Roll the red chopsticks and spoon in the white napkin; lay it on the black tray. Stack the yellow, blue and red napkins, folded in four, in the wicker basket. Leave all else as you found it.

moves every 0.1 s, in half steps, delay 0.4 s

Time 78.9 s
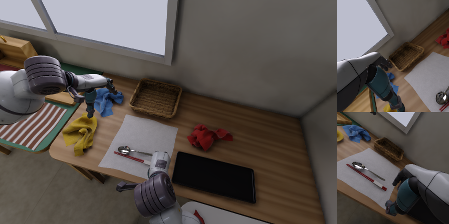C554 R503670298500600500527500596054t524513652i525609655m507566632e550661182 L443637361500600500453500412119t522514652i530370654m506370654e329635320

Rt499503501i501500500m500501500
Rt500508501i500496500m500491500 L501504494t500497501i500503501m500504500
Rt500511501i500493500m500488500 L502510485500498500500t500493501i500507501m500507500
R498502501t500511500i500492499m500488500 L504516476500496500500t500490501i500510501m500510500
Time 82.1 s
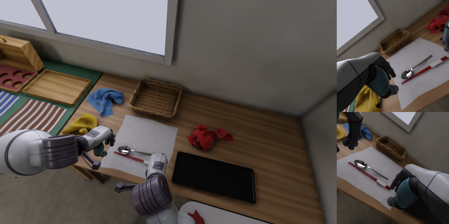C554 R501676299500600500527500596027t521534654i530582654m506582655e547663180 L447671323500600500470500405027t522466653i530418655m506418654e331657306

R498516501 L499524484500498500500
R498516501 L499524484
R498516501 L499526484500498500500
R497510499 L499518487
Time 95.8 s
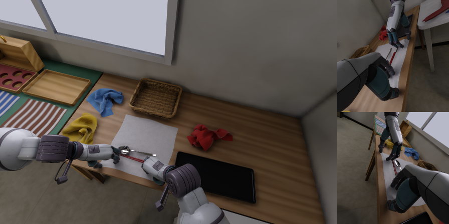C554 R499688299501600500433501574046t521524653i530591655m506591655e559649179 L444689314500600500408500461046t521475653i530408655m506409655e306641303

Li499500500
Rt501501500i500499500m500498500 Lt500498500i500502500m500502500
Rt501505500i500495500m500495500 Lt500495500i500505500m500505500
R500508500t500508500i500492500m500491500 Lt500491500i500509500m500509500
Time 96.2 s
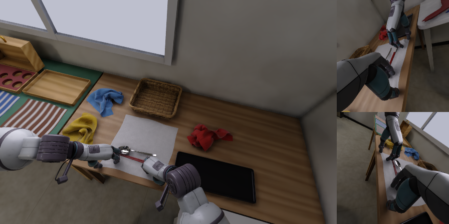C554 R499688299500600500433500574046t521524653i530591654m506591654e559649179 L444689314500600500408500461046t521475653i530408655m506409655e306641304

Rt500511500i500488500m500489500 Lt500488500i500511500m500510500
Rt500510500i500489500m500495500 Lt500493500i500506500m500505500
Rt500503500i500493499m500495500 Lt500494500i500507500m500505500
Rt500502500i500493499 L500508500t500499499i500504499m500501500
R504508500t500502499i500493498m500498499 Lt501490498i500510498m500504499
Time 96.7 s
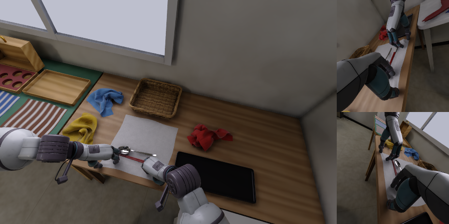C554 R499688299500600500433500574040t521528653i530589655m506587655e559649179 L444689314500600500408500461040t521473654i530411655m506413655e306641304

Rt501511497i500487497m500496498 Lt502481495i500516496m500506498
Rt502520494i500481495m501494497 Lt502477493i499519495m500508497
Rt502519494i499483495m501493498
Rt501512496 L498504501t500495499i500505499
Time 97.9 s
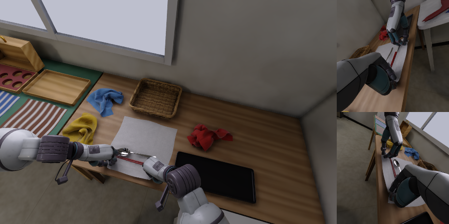C554 R499689299500600500433500574001t522549650i529569652m506572653e559650179 L444689314501600500408501461003t522452651i530429653m506428653e305641303

Rt500494502 Lt500504501i500498501
hold
Rt500502500i500499500m500498500 Lt500498500i500501500m500502500
Rt501510497i500494498m500495499 Lt501490497i500506498m500504498
Rt502518493i500489495m500492497 Lt502482494i500511496m501507497
R500508500t502517494i500488496 L501508502t502483494i500511496
R502506499i500489496
L500506500m500502500
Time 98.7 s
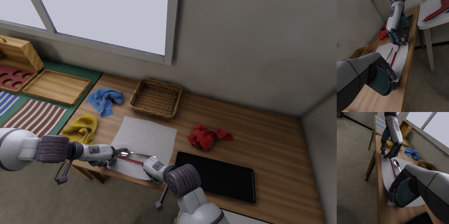C554 R499688299500600500433500574005t522546652i529569654m506572654e559649179 L444689314501600500408501461005t522454652i530429653m506428654e305641303

R502508499t501515495i500488496m500498500 Li499511496
Rt501515494 Lt501485494m500502500
Ri499487495m500498500 L500508500i499512496
Rt501516494m500497499
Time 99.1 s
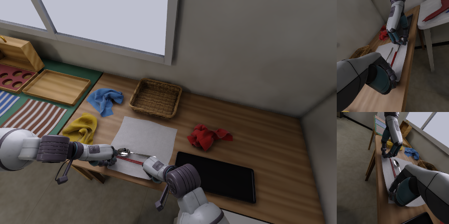C554 R499689299500600500433500574000t523551651i530568653m506565651e559649179 L444689314501600500408501461000t523449651i530431653m507435651e306641303

Ri499486495
Lt502484494m500502499
hold
R500508500 Li500512496
Rm501497499
hold
Rt502517493
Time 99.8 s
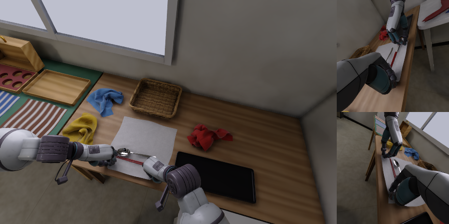C554 R499688299500600500433500574000t522551651i530568654m506564652e559649179 L444689314501600500408501461000t522449651i530431653m506436652e305641303

R502504499 L500504500t501483494i499513496
R501496502 L499496503
R502488503 L500488504i499513495
R502482503i499486494 L500482504t502483493i499514494m500504499
R502480503 L502480503
R500480504 L501480502
R500482504 L501480502
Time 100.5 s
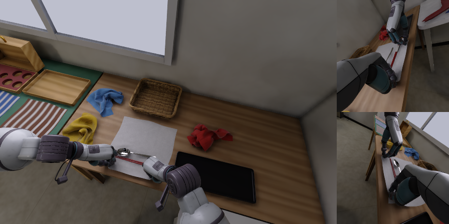C554 R499688299500600500433501574000t522551651i530568654m506564652e559649179 L444689314500600500408500461000t522449651i530431654m506436652e305641303

R502482503 L500480504
R501486502 L500484504
R501492502
L500498500
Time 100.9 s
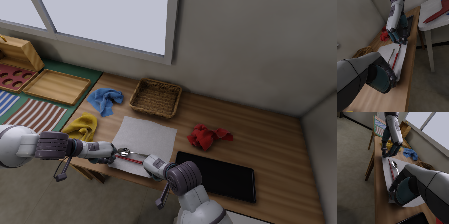C554 R499684300501600500433501574000t522551651i529568654m506564652e560648181 L445685315500600500408500461000t521448651i529431654m506436652e306640305

hold
hold
R499494503 L501494502
R500486507 L501486506
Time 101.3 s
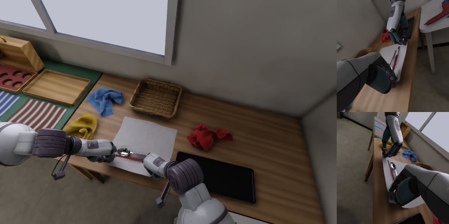C554 R499681301501600500433501574000t522551651i529568654m506564652e560647182 L445682316500600500408500461000t521448651i529431654m506436652e306639306

R502482511 L505482511
R502484511 L504482514
R503482512 L506480513499500498500
R502482515 L505480516
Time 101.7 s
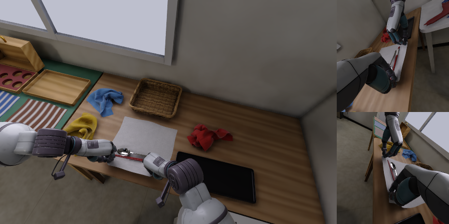C554 R499681301500600500433501574000t522551651i529568654m506564652e560647182 L445681316500600500408500461000t521448651i529431654m506436652e307639306

R503482517 L506482517
R504482518 L504482518
R505482520 L505482520
R505486520 L506484522
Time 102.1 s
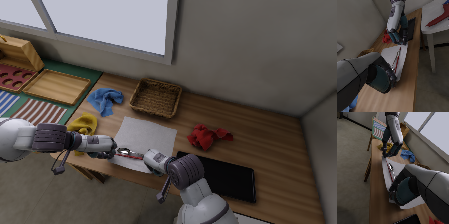C554 R500677303500600500433501574000t522551651i529568654m506564652e560646185 L446677318501600500408501461000t521448651i529431654m506436652e308638307

R505488520 L505488520
R505488520 L505490520
R505490520 L504490518
R504492518 L505492516
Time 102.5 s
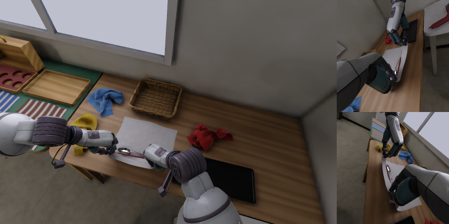C554 R501673307500600500433501574000t522551651i529568654m506564652e560645189 L447673322501600500408501460000t521448651i529431654m506436652e309636309

L504496510
hold
hold
hold
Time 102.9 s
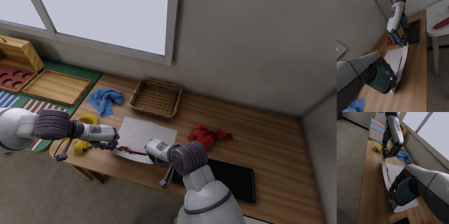C554 R502671311500600500433501574000t522551651i529568654m506564652e560645193 L448671327501600500408501460000t521448651i529431654m506436652e311635311

hold
R504500510494500501500 L502500508492500502500
R506498517486500504500 L505498516486500504500
R506496522483500506500 L506496522483500506500
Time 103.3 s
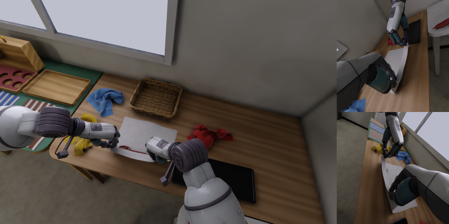C554 R502670313500600500433501574000t522551651i529568654m506564652e559645195 L449670328501600500408501461000t521448651i529431654m506436652e311635311

R505498520480500505500 L506498522481500507500
R505498520480500505500 L505498520480500505500e522492517
R506498522480500505500 L505498520480500505500e522492517
R507500524478500506500 L506500522478500506500
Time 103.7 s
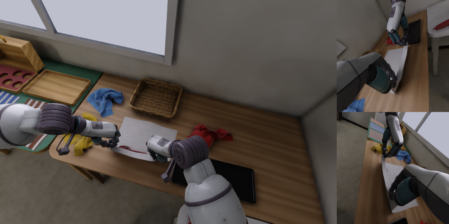C554 R503670314499600495433503574000t522551651i529568654m506564652e559644198 L449670329500600495408498460000t521448651i529431654m506436652e313635312

R507502524475500506500 L507502524478500506500
R506502525475500506500 L507504524476500507500
R507502526475500506500 L507504524475500506500
R506506525475500506500 L507506526474500507500
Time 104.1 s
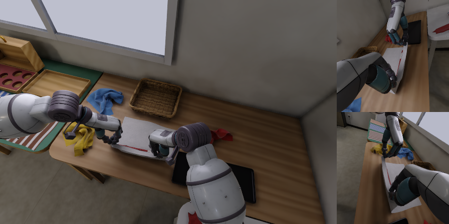C554 R504669318495598481433511573000t522551651i529568654m506564652e557642208 L450669333495598481408488462000t521448651i529431654m506436652e318634316

R506510525475500506500 L507510526475500508500
R507514524475500506500 L507512526475500508500
R508514525474500507500 L507516524475500508500
R506516522474500507500 L506516522475500508500
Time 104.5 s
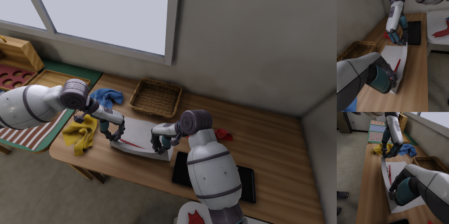C554 R505670322490593463432520570000t522551651i529568654m506564652e553640219 L451670337491593464409477465000t521448651i529431654m506436652e325634319

R504516521475498506500 L507516519476500507500
R504518518477498505500 L506516517478500506500
R506518517477500505500 L505518516478500506500
R505518516479500504500 L504520514478500506500
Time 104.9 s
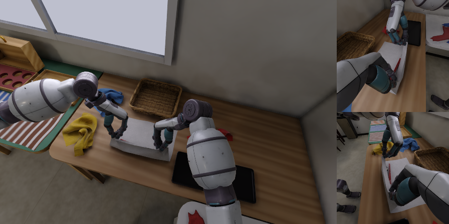C554 R506672326485583447431529566000t522551651i529568654m506564652e547637231 L452672342486584447411466470000t521448651i529431654m506436652e333636321

R503520512479500504500 L504522514478500506500
R503520512482500504500 L503522512480500505500
R505522511482500504500 L503520512483500506500t503483493
R502522511482498504500e464476545 L504520510483500506500
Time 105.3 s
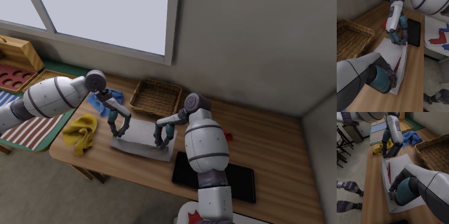C554 R507675330481572433429537560000t522551651i529568654m506564652e540635242 L453675345482572433413457477000t521448651i529431654m506436652e342638323

R501520509483498503500e468474543 L502518508484500505500
R501510506e479482527 L503514505490500504500
R501504502497500499500e492494510
L500498500
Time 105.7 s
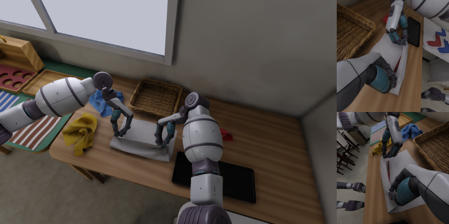C554 R508679332478560423427543554000t522551651i529568654m506564652e533633251 L454679347479560423415450484000t521448651i529431654m506436652e349640324

hold
hold
hold
R501506506 L501506506
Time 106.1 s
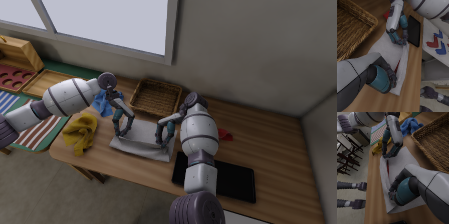C554 R508681333478553418426545550000t522551651i529568654m506564652e528629257 L454681348478554418416447488000t521448651i529431654m506436652e354640324

R503510512e485486518 L505508511
R503512517e482478525 L507510515499500498500
R506510517e479478527 L505512516
R506510517e473482528 L502512515
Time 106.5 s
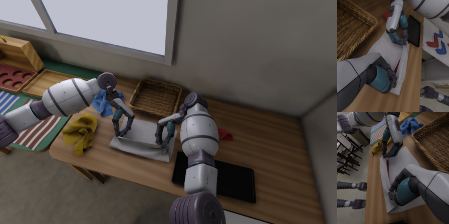C554 R508681333478553418426545550000t522551651i529568654m506564652e528629257 L454681348478554419416447488000t521448651i529431654m506436652e353640324

R505510516500502500500e472484527 L504510514
hold
hold
L500500500
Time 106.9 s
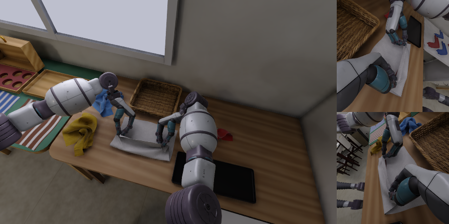C554 R509684336478553418426545550000t522551651i529568654m506564652e524625262 L455683351478554418416447488000t521448651i529431654m506436652e356640324

hold
L500500500498500501500
Rt502513496i500489496m500499500 Lt502487495i500511495m500501499
Rt500500499i501499499m500507501 Lt501500499i500501498m500494501
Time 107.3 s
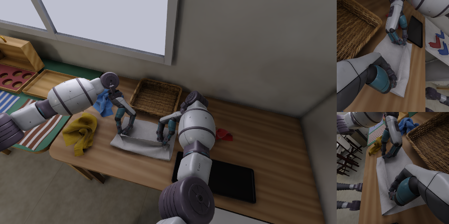C554 R509685338477553418426545550000t522551651i529568654m506564652e521623265 L456685353478554418416448488000t521448651i529431654m506436652e358640324

Rt500489502i501508500m499513502 Lt500512502i501492500m500487502
Rt500486502i500510501m499513502 Lt500515502i500491501m500486502
Rt500486502i500511501 Lt500514502i500490501
Rt500493501i500505501m500507501 Lt500507501i500496501m500493501
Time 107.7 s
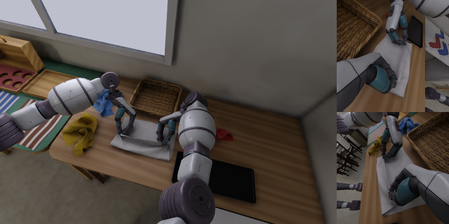C554 R509685338477553418427545550000t522551651i529568654m506564652e521623265 L456685353478553418416447488000t521448651i529431654m506436652e358640324

Ri500501500m500506501 Lt500502500m499494501
Rm500506501
Rt500501500 Lm499494502
Rm500506502
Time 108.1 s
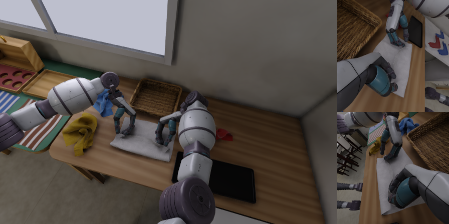C554 R509684338477553419426545550017t522539653i530578655m506575654e521623265 L456684353478553418416447488017t521461653i530422654m506424654e358640325

hold
Rm499505502 Lm499494502
hold
Rm499505501
Lm500494502
hold
Rt500499500 Lt500501501i500499500m500492502
R502500508506500499500t500496500i500504500m499509502 L502500508506500499500t500505501i500496500m499488502
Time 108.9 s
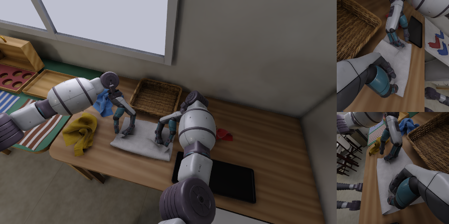C554 R509684338477554419426545551021t522537653i530579655m506579654e521623265 L456684352478553418416447488021t521463653i530421655m506422654e358640325

R506494517514500496500t500492500i500507500m499514501 L504494518514500496500t500508500i500492499m499484501
R510488520519500493500i500507500m499515501 L503488524522500494500i500493500m499484501
R509484518524498493500 L503486524525502494500m499489500
R508484516526496496500i500502500m500501500 L503484520525506492500e478482506
R507484515527492498500t500499500m501494499 L502484515523510488500m500506499
R508484514528488499500m501493499 L501486513524512485500m501509499
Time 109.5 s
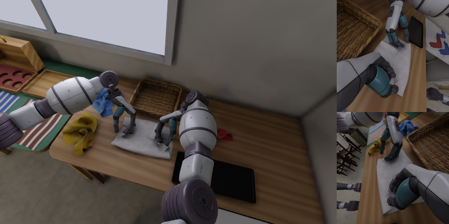C554 R510684339478558421427543553029t522534653i530582655m506585655e523623264 L456683354479557421415449486031t521467654i530418655m506414655e357639325

R507484512529488501500 L502486515525514483500
R509484511530488503500 L501484513525514483500
R508486509530486503500m500499500 L500484512525514483500
R507486507529488501500 L499486510526514484500m500501500
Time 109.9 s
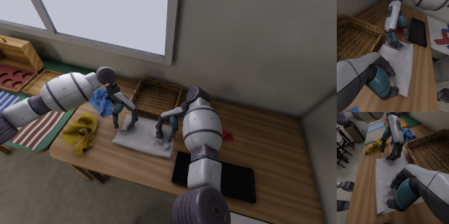C554 R512681344483571432427537557039t522529653i530586655m505592655e530623258 L457681359480572433411458481042t521471653i530413655m505405655e353636326

R506490506529488501500 L498490508524514485500
R507492503526488500500 L500490504521514485500
R506492501524490501500e526504470 L499492503519512486500
R506494499522490501500 L498494501519510488500
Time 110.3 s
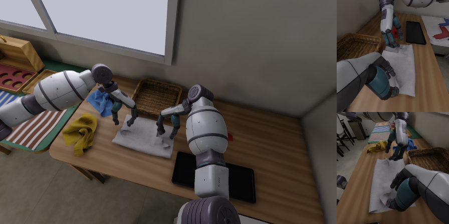C554 R514678347488585448421524556037t522529653i530587655m506587655e536624253 L457678363484585450405472484038t521471653i530413655m506412655e349636326

R505494497522490501500 L497494499517510490500
R502498496514494501500 L499496498512508493500
hold
R500500500501500502500
